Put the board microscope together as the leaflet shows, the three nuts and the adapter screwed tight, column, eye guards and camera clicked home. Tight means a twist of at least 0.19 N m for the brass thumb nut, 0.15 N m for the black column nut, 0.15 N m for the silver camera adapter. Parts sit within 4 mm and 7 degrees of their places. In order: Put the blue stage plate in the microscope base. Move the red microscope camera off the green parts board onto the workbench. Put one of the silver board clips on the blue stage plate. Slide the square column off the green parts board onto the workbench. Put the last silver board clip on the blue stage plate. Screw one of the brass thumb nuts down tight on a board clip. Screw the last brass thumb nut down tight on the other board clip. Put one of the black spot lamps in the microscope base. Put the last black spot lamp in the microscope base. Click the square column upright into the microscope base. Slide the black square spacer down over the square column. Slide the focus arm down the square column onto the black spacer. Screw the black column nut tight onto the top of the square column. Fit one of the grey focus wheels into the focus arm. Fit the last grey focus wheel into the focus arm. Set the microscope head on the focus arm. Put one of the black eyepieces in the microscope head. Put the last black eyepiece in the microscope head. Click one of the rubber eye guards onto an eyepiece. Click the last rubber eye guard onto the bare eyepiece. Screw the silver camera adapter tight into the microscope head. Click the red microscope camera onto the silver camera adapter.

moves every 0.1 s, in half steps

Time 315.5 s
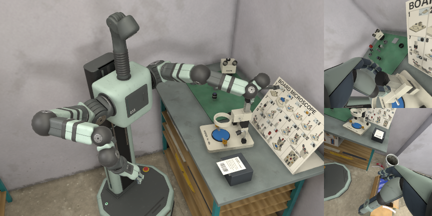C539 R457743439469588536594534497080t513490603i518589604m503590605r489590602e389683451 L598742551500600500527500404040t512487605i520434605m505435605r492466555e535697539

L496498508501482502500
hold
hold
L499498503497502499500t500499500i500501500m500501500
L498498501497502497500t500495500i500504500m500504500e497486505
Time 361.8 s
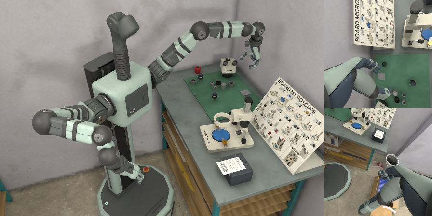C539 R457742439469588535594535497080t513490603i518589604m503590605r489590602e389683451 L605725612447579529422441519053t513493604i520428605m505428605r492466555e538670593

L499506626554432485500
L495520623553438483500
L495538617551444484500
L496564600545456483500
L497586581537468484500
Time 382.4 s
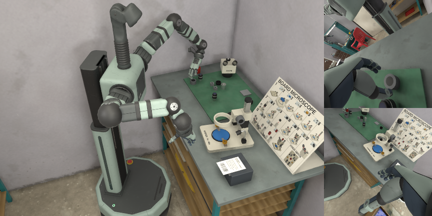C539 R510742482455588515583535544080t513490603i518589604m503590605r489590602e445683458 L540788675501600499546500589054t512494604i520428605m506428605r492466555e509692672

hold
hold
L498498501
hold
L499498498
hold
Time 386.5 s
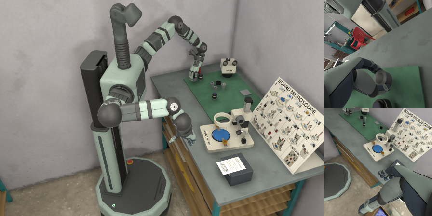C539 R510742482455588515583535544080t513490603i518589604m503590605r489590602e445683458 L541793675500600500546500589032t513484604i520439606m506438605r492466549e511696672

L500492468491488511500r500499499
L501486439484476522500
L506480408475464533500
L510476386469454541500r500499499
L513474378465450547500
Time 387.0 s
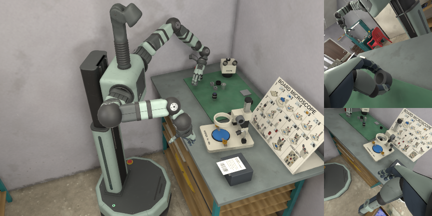C539 R510742482455588515583535544080t513490603i518589604m503590605r489590602e445683458 L542789655478595479518525595032t513484604i520439606m506438605r492465548e507702679

L521472376463448550500
L526474378463446550500
L532474378463444550500e490582520
L539474380461442550500e504572501
L546474382460442551500
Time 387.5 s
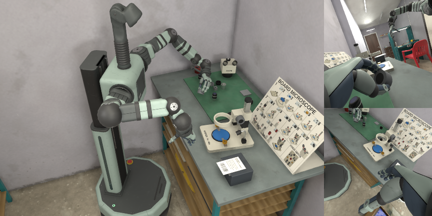C539 R510742482455588515583534544080t513490603i518589604m503590605r489590602e445683458 L550782620461565434455549575032t513484604i520439606m506438605r492464547e503723685

L551474385460442551500
L558474387461444550500
L563476389461444550500
L566478393463444548500
L570478398465446547500
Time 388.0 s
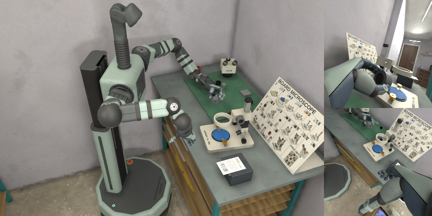C539 R510742482455588515583535544080t513490603i518589604m503590605r489590602e445683458 L567774590484521404408533523032t513484604i520439606m506438605r492464547e511735677

L573480407466450545500
L570482417471454541500
L554486432479464532500
L532490448487478517500
L515496468494490508500
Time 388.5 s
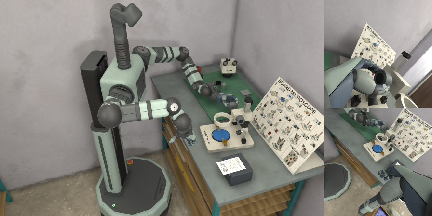C539 R510742481455588515583535544080t513490603i518589604m503590605r489590602e445683458 L584768570514498401401503486032t513484604i520439606m506438605r492464547e521742663

hold
L499498498500498500500
hold
hold
L498500492
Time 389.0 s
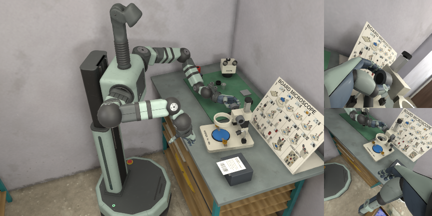C539 R510742481455588515583534544080t513490603i518589604m503590605r489590602e445683458 L586768567517497402402501482032t513484604i520439606m506438605r492464547e522742661

L495500485
L496500489
hold
hold
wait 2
L499496503
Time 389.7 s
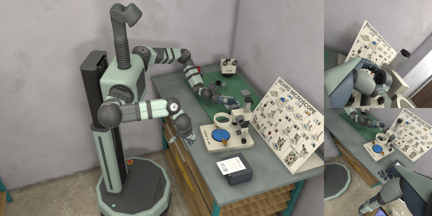C539 R510742481455588515583534544080t513490603i518589604m503590605r489590602e445683458 L585769565517497402402501482032t513484604i520439606m506438605r492464547e522743659

L500496500
L499498496
L499498492
L499498492
hold
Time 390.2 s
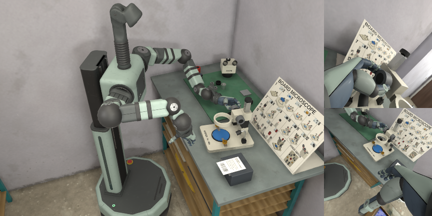C539 R510742481455588515583534544080t513490603i518589604m503590605r489590602e445683458 L586768564517497402402501483032t513484604i520439606m506438605r492464547e523743658

hold
hold
L499500492
L501500483
L500498481
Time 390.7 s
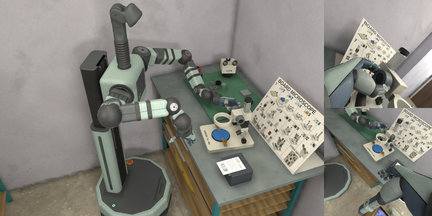C539 R510742482455588515583534544080t513490603i518589604m503590605r489590602e445683458 L586768562517497402402501483032t513484604i520439606m506438605r492464547e524743657

L501498485
L499498492
hold
hold
hold
L497498499t501483496i499508498m499508498
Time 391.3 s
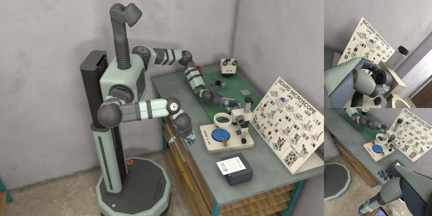C539 R510742482455588515583534544080t513490603i518589604m503590605r489590602e445683458 L586768560518497402402501482032t513484604i520440606m506439605r492464547e524744655

L498498501498500501500t499500500i500501500m500501500
Lt500501500i500499500m500499500
L498498501500500500500
Lt501500500i500499500m500499500
Li500499500m500499500
Lt500504500i500495500m500495500
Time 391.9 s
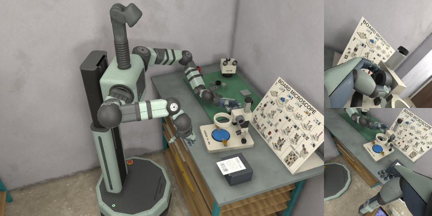C539 R510742481455588515583534544080t513490603i518589604m503590605r489590602e445683458 L586768560518496402402501482038t513487604i520437606m505436606r492464547e524744655

L497500503t500507500i500492500m500492500r500501504
L496500514t500508500i500491500m500491500
L493500525t500504500m500495500r500501505
L492498528r500501504e490500520
L493498525r500501504e489504518
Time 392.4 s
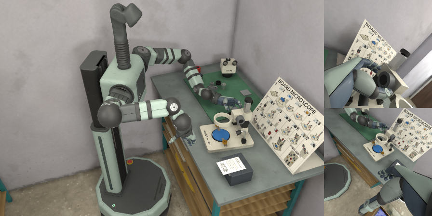C539 R510742481455588515583534544080t513490603i518589604m503590605r489590602e445683458 L586769564518496402402501482054t512494604i520428606m506428606r492466553e523743659

L495500516
hold
L498500501
hold
hold
Lt500504501i500494499m500498500r500500501
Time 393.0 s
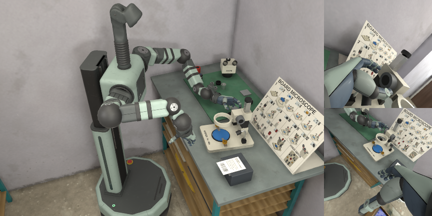C539 R510742481455588515583534544080t513490603i518589604m503590605r489590602e445683458 L585769566518496402402501482054t512494604i520428606m506428606r492466555e522744660

Lt500517498i500481495m499487497r499500511
Lt498528492i499470489m499475493r498479536
Lt501529487i498471487m498468488r497447540
Lt498521487i498480489r499425518
Lt501511491i499490493m499487493
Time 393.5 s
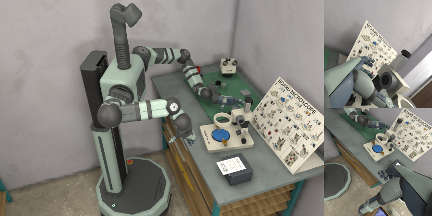C539 R510742481455588515583534544080t513490603i518589604m503590605r489590602e445683458 L585769566518496402402501482081t512526594i518394593m504396595r489419599e522744660

Lm500494496
Lt501502497m500496497r500490494
L499496504t501499501i500503502m500502502r500501502
L500490521506500500500t500496504i500505504m500505504r500504504
L503482543515500500500r500505504
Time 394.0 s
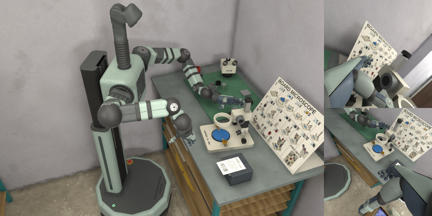C539 R510742481455588515583534544080t513490603i518589604m503590605r489590602e445683458 L585768567518498402402501482081t513529591i518392592m504393594r490392591e521742662

L508480577525500500500t500496504i500504504m500505504r500505504
L511484606536502501500i500504504
L514488622544502501500t500498501
L514490628547504502500t500498501
L514492630547504502500i500503501m500502500
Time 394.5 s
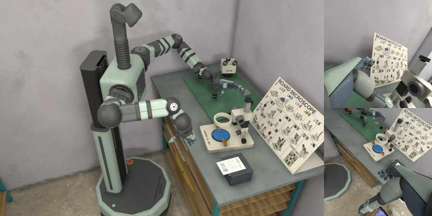C539 R510742482455588515583534544080t513490603i518589604m503590605r489590602e445683458 L589766595517531406401506485081t513525595i518398597m504398598r490397595e509726680

L516494629547502502500i500501500m500501500e449470544
L516494627547502502500t500499500e453478532
L516494627547504504500m500499500
L516494627549504503500
L515494625549504501500
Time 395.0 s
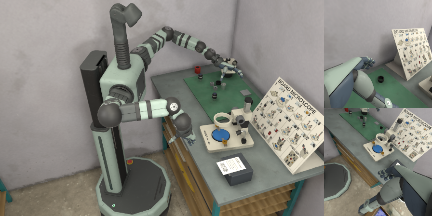C539 R510742482455588515583534544080t513490603i518589604m503590605r489590602e445683458 L594766631513569428401510491081t513523596i518399597m504398598r490397595e498719688

L514494624547502502500
L515494625547502502500
L514496624547504502500
L516496623547504502500
L516496623549502501500
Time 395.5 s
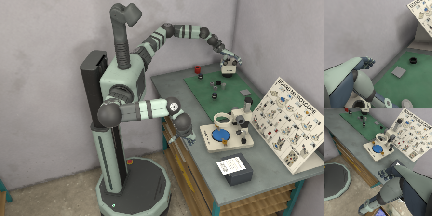C539 R510742482455588515583535544080t513490603i518589604m503590605r489590602e445683458 L598766667510593464401510498081t512522596i518399597m504398598r490397595e499713687

L515498619547502502500
L513508605542502501500
L510520589536502501500
L505528561525502500500
L503526535515500500500
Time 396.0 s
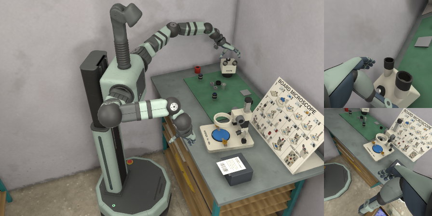C539 R510742482455588515583535544080t513490603i518589604m503590605r489590602e445683458 L601769694509600497400509504081t512523596i518399597m504398598r490397595e506710681

L500514515
L499502503502500499500
hold
hold
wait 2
L497498497
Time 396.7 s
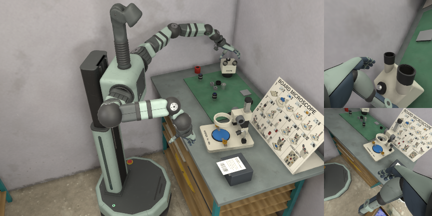C539 R510742482455588515583535544080t513490603i518589604m503590605r489590602e445683458 L602772696509600500400509504081t512523596i518399597m504398598r490397595e507711681

hold
hold
L495510497
L492524496
L493536498e499524504
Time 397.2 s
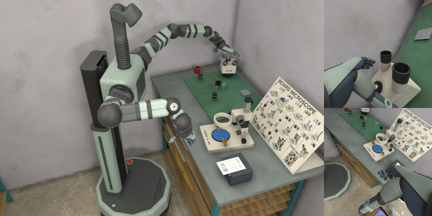C539 R510742482455588515583535544080t513490603i518589604m503590605r489590602e445683458 L601775696509600500400509504081t512523596i518399597m504398598r490397595e507712681

L493540498
L496536499
L497524499
L497512499
hold
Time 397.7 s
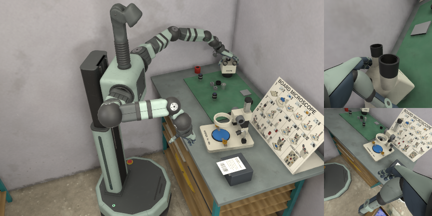C539 R510742482455588515583535544080t513490603i518589604m503590605r489590602e445683458 L601783696509600500400509504081t512523596i518399597m504398598r490397595e507717682

hold
hold
Lt501497502i500504502m500504502r500505503
Lt501495503i500505503m500505503r500506504
Lm500505503r500506504
Lt500499501i500503502m500504503r500506503
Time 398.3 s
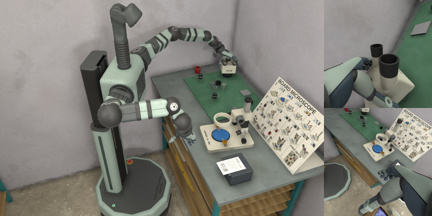C539 R510742482455588515583535544080t513490603i518589604m503590605r489590602e445683458 L601783696509600500400509504081t513519598i518403599m504403601r490403599e507717682

Lt500503499m500504503r500506503
Lt500503498i500499499m500505503r500506503
Lm500505503
Lm500505502r500499500
Li500498499m500505501
Li500498499m500501500
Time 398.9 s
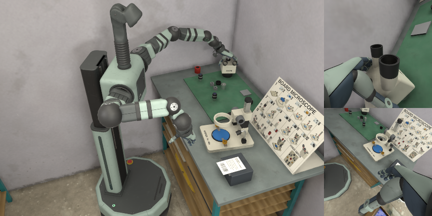C539 R510742482455588515583535544080t513490603i518589604m503590605r489590602e445683458 L601782696509600500400509504081t513522596i518402599m504409605r490407601e507716682

L496498499t500491505i500504502m500504501r500503501
Lt501479507i499511504m500508501r500505501
L496496499t502470508i499516505m500512501r500507502
L497496499t502475505m500513501
L497494499t501477504i500514504m500516501r500506502
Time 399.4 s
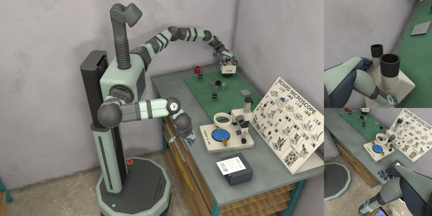C539 R510742482455588515583535544080t513490603i518589604m503590605r489590602e445683458 L601782696509600500400509504081t514510602i517408601m504410605r490409602e507716682

L497492497t499477503m500517501r500506502
L499490496r500509502
L497488497
L497484497499500498500
L497480497t496477503
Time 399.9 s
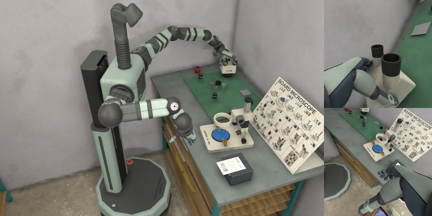C539 R510742482455588515583535544080t513490603i518589604m503590605r489590602e445683458 L601782696508600500400508504081t515510602i517409601m503411605r489411602e506716682

L499474496
L499470496
L497470497
L497470497t496477503r501506501
L497466499
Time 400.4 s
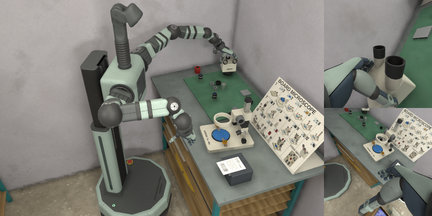C539 R510742482455588515583535544080t513490603i518589604m503590605r489590602e445683458 L601777696509600499400509504081t513511602i517411602m503412606r489412602e506714682

L497468499
L497476497
hold
Lt495478503
hold
hold
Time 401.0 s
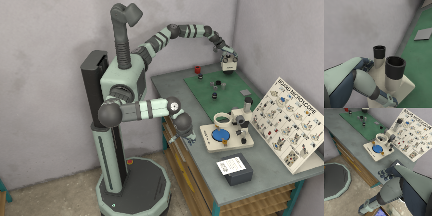C539 R510742482455588515583535544080t513490603i518589604m503590605r489590602e445683458 L601775696509600499400509504081t512511602i517410602m503412606r489412602e506713682

hold
L494488496
L494486496
hold
Lt496479502i500511503m501517501r501509502
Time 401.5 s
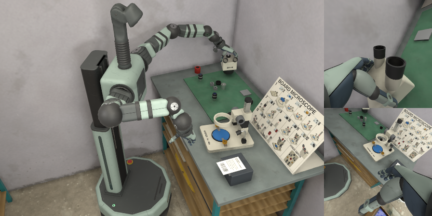C539 R510742482455588515583535544080t513490603i518589604m503590605r489590602e445683458 L601774696509600499400509504081t512512603i517409602m503411605r489411602e505713682

L495490497
hold
L494486496t495481502i500513503m501519500
L494468494
L491446492
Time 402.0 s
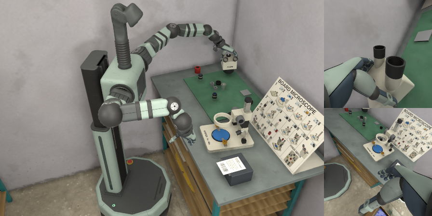C539 R510742482455588515583535544080t513490603i518589604m503590605r489590602e445683458 L601771695509600499400509504081t512511603i518409602m503410606r490410602e505712683

L489412487502504499500
L486386481
L484366478500506500500
L480366471500508500500t495482502
L468386445500514500500e489460493
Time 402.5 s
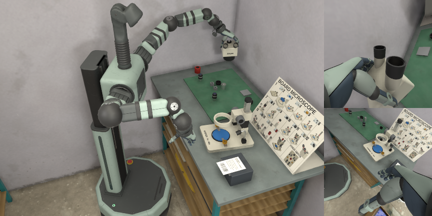C539 R510742482455588515583535544080t513490603i518589604m503590605r489590602e445683458 L598745691509600499401509508081t512511603i518409602m503410606r490410602e503700681

L454416416501522502500e475476506
L444452396501530502500
L438476385501534502500
L436490380501534502500
L438492379501534502500
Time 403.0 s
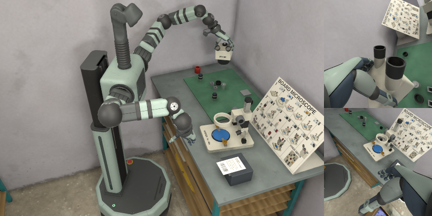C539 R510742482455588515583535544080t513490603i518589604m503590605r489590602e445683458 L584735664507600498406507534081t512511603i518409602m503410606r490410602e494699686

L444492377501534502500t496482502m501520501r500511503
L451492373499534503500
L459492370499536503500
L464492369501536502500
L466492368501536502500
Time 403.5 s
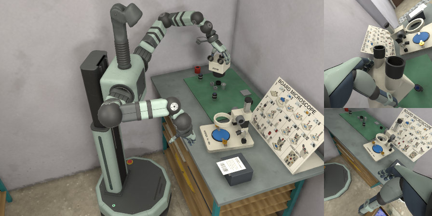C539 R510742482455588515583535544080t513490603i518589604m503590605r489590602e445683458 L572735627504600497424505565081t512511603i518409602m503410606r489411603e496695683

L467492370499536503500e542474459
L469492371499534503500
L473492370499534503500
L481492368499534503500
L490492369499534503500
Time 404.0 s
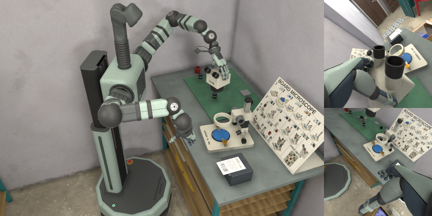C539 R510742482455588515583535544080t513490603i518589604m503590605r489590602e445683458 L566735595500600497446503584081t513511603i518409602m503410606r489411603e508687669

L496492369499534503500
L498492368499534503500
L498492370498534501500e551498391
L500496374498532501500e546506387
L501512392498526501500e535512394
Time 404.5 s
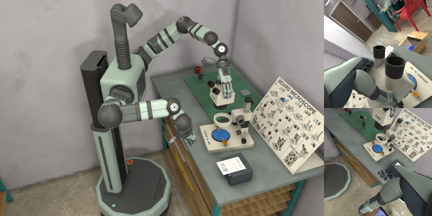C539 R510742481455588515583535544080t513490603i518589604m503590605r489590602e445683458 L566736556497600497478502598081t512511603i518409602m503410606r489411603e522684641

L502526415498522501500e526518412
L503532451500514500500e520522443
L500526481499506498500e512518473
L500512500e506510492
Le501504497
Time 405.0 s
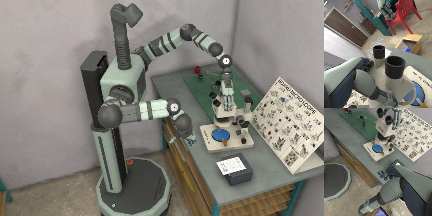C539 R510742481455588515583535544080t513490603i518589604m503590605r489590602e445683458 L567744546496600498487502599081t512511603i518409602m503410606r489411603e526688628

L497490503
hold
hold
hold
L497492505
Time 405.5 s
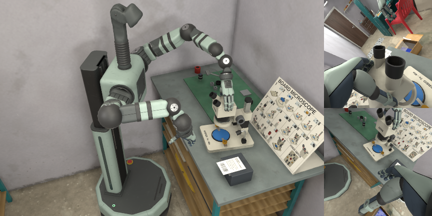C539 R510743481455588515583534544080t513490603i518589604m503590605r489590602e445683458 L567744545496600497487502599081t512511603i518409602m503410606r489411603e526688628

L497494509
Lt497482502i500512503m501521501r501511502
L497492505
hold
hold
L499496504499502498500
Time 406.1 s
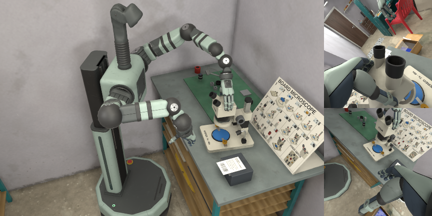C539 R510743481455588515583534544080t513490603i518589604m503590605r489590602e445683458 L567744546496600497487502599081t514511603i518409602m503411606r489411603e526689629

L502500508499504496500
L502502508
L499500504
L497500503
L496500501
